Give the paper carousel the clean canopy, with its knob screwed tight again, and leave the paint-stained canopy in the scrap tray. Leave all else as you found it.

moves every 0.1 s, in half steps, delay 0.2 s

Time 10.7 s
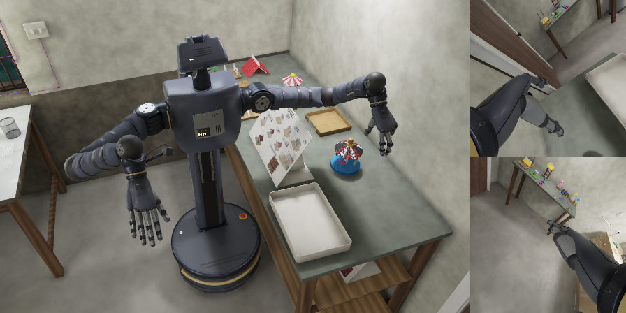C543 R430717417500600500529500404028t556604574i527641601m504653602r482645598l460620589e360712471 L622725507500600500471500596096t515512623i523394624m506394625r490460566l478461560e594727590

B569500499
B571500499
B572500499
B571500499
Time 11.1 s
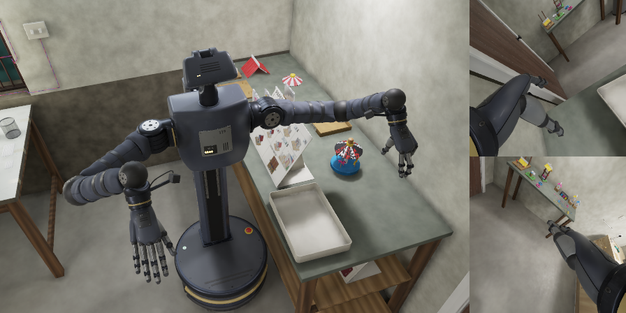C543 R438717390500600500529500404028t556604574i527641601m504653602r482645598l460620589e368712445 L630725479500600500471500596096t515512623i523394624m506394625r490460566l478461560e603727563

B569500499
B566500499
B563500499
B558500499
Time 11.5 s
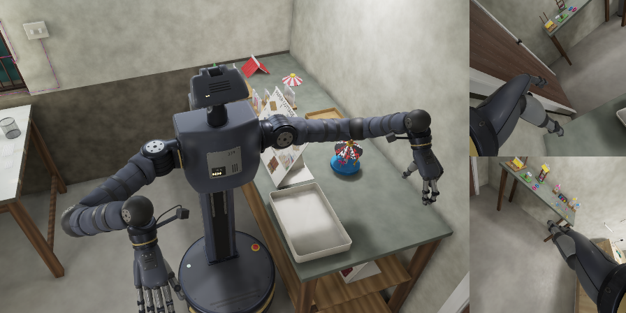C543 R446717360500600500528500404028t556604574i527641601m504653602r482645598l460620589e377712416 L639725449500600500472500596096t515512623i523394624m506394625r490460566l478461560e611727533

B552500500
B546500500
B539500500
B531500499
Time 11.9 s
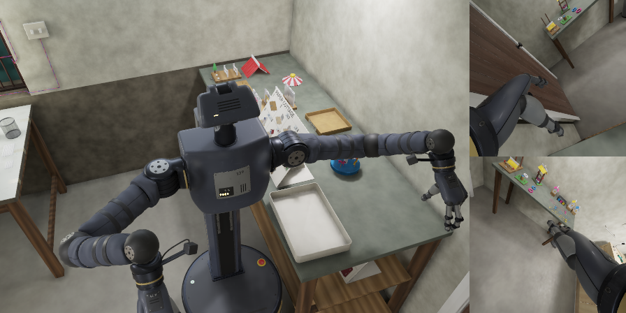C543 R453717337500600501528501404028t556604574i527641601m504653602r482645598l460620589e383712392 L645726425500600500472500596096t515512623i523394624m506394625r490460566l478461560e618727509

B523500499
B514500500
B506500501
B501500504
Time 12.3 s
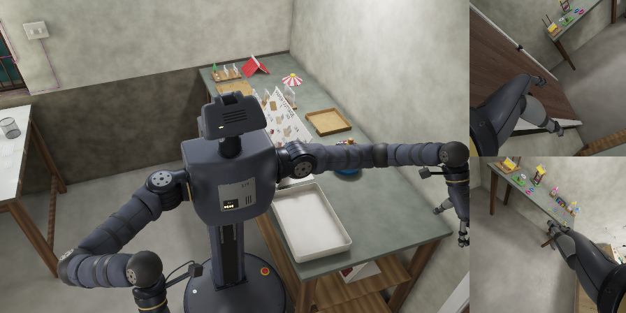C543 R456717325500600501528501404028t556604574i527641601m504653602r482645598l460620589e387712378 L649726413500600500472500596096t515512623i523394624m506394625r490460566l478461560e622727495

B499500511
B499500519
B500500527
L502502501 B501500534
